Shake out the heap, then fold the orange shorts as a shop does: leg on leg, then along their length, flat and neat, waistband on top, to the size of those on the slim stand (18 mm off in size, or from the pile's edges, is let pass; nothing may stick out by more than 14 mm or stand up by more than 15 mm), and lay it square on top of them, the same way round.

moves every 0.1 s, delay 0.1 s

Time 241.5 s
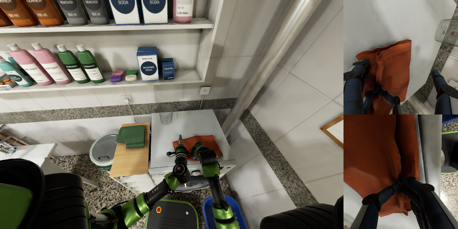C548 R535692330484598515492514401000t500493645i512504647m488503646e558658221 L514684338509577563492437578126t500575645i512426647m488426646e439659242 E505548

R500479501
R500477500
R500477498
R501479495
R501482493
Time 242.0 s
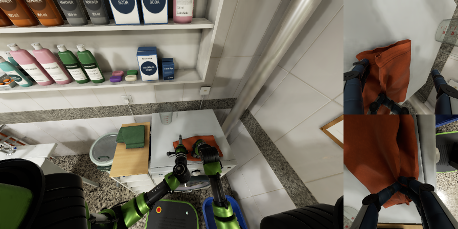C548 R535684330484598516492514401000t500493645i512504647m488503646e558659223 L514684338509577563492437578126t500575645i512426647m488426646e439659242 E505548

R501486491
R501491489
R500497489
R500503489
R500509490
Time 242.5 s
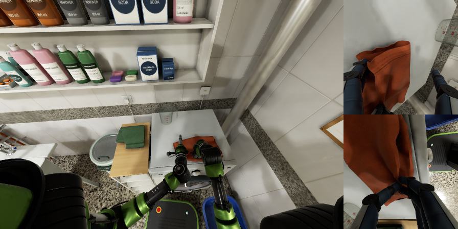C548 R536681327484598515492514401000t500493645i512504647m488503646e558658222 L514684338509577563492437578126t500575645i512426647m488426646e439659242 E505548

R501512491
hold
R500506496
hold
hold
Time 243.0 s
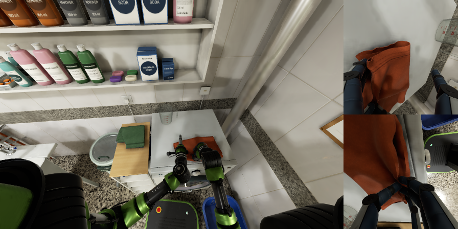C548 R536684325484598516492514401000t500493645i512504647m488503646e559658218 L514684338509577563492437578126t500575645i512426647m488426646e439659242 E505548

hold
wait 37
R499504498
R498510496
R498515495
R499517495
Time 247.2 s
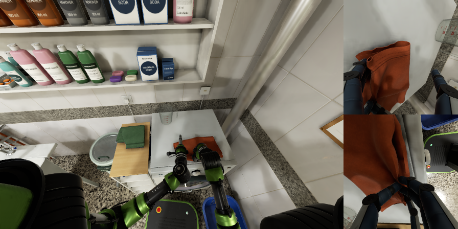C548 R536687324484598515492514401000t500493645i512504647m488503646e559657216 L514684338509577563492437578126t500575645i512426647m488426646e439659242 E505548

R500516496
R500514497
R500510498
hold
hold
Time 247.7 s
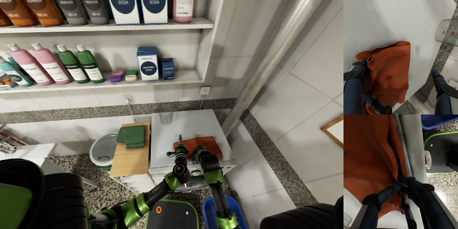C548 R536692324484598515492514401000t500493645i512504647m488503646e560657214 L514684338509577563492437578126t500575645i512426647m488426646e439659242 E505548

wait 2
Lt500495500
Lt500488502
Lt500477505
Lt500475503
Lt500477501
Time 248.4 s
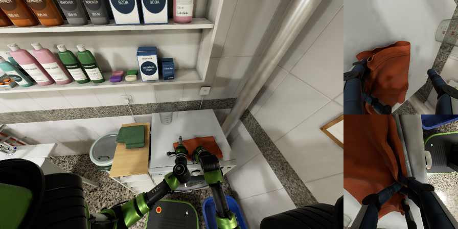C548 R536692323484598515492514401000t500493645i512504647m488503646e560657214 L514684338509577563492437578116t500559649i512426647m488426646e439659242 E505548

Lt500483498
Lt500485496
hold
hold
hold
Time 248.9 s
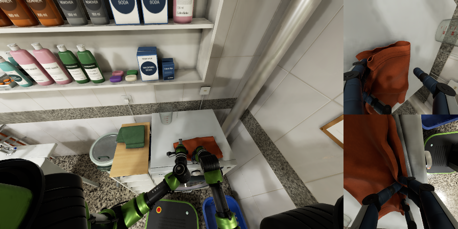C548 R536692323484598515492514401000t500493645i512504647m488503646e560657214 L514684338509577563492437578091t500534646i512426647m488426646e439659242 E505548

hold
Lt500488500
hold
hold
hold
hold
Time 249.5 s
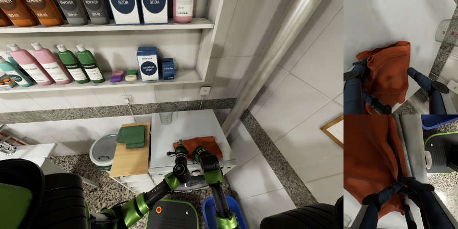C548 R536692323484598515492514401000t500493645i512504647m488503646e560657214 L514684338509577563492437578078t500521645i512426647m488426646e439659242 E505548

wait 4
L499503503494499500500
L498506506488498499500
L498509509482498499500
L498510510480498499500
L498511509479498499500
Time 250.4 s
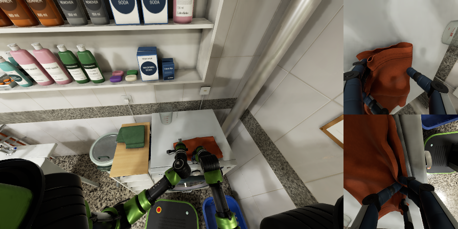C548 R536692324484598516492514401000t500493645i512504647m488503646e560657214 L514685340508584553490448585078t500521645i512426647m488426646e442660243 E505548

L498511508479498499500
R499500499 L498511507480498499500
L498511506481498499500
L498510505483498499500
L498509504484498499500
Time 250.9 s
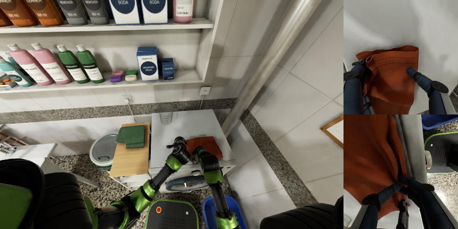C548 R536692323484598515492514401000t500493645i512504647m488503646e560657214 L513690343509596526487475596078t500521645i512424646m488426646e451659251 E505548

L498508503486498499500
L498508503488498499500
L499506502489499499500
L499506501490499500500
L499505501492499500500
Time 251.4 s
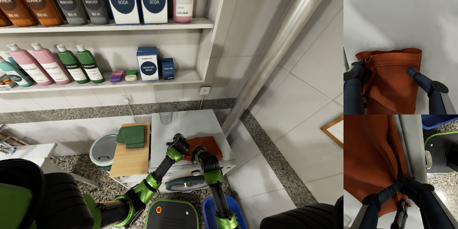C548 R536692323484598515492514401000t500493645i512504647m488503646e560657214 L513694343510599509485492599079t500521645i512424646m488426646e455658257 E505548

L499504501493499500500
hold
L499501500
L499501499499500500500
hold
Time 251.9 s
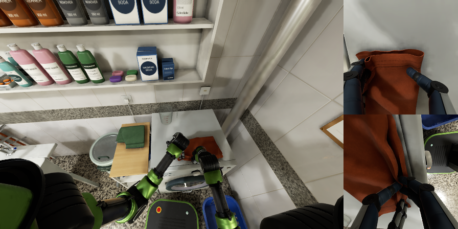C548 R536692323484598515492514401000t500493645i512504647m488503646e560657214 L512695344510599503484499599079t500520645i512423646m488426646e456658259 E505548

hold
L499493499
L500485499
L500478499
L499475500
L494476505501498502500
L488479511501495504500
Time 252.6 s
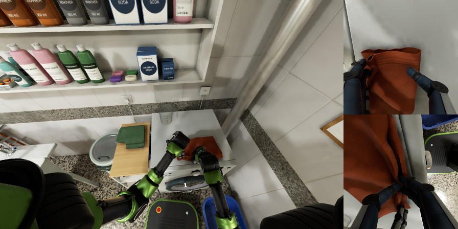C548 R536692323484598515492514401000t500493645i512504647m488503646e560657214 L512689344509600503484499599079t500521645i512423646m488426646e458657261 E505548

L483482516502493505500
L481484517503493506500
L485489512
L491493507502497503500
hold
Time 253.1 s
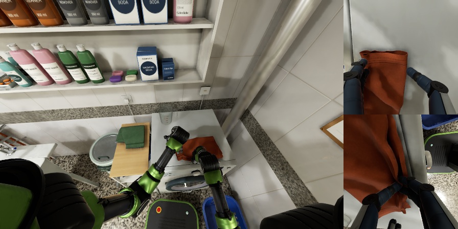C548 R536692323484598515492514401000t500493645i512504647m488503646e560657214 L507683349503600506477495597079t500521645i512423646m488426646e459657264 E505548

hold
hold
hold
L500499499t500495500i500505500m500505500
Li500515504m500517504
Li500525507m500525506
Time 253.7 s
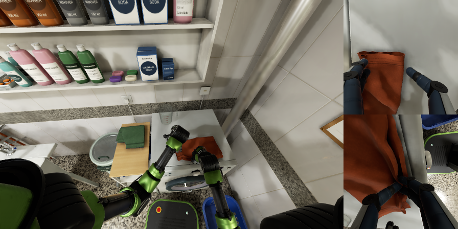C548 R536692323484598515492514401000t500493645i512504647m488503646e560657214 L506682350502600507476494597074t500519645i512426646m488429647e459656264 E505548

Li500525505m500525504
Li500525503m500525502
Li500525501m500525500
Li500525499m500525498
Li500523497m500521496
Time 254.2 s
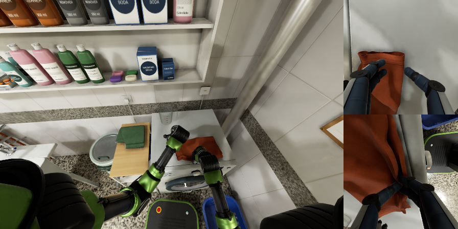C548 R536692323484598515492514401000t500493645i512504647m488503646e560657214 L506682350502600507476494597030t500516645i512466652m488470651e460656264 E505548

Li500516496m500515496
Li500511496m500509497
Li500506497m500504498
Li500504498
hold
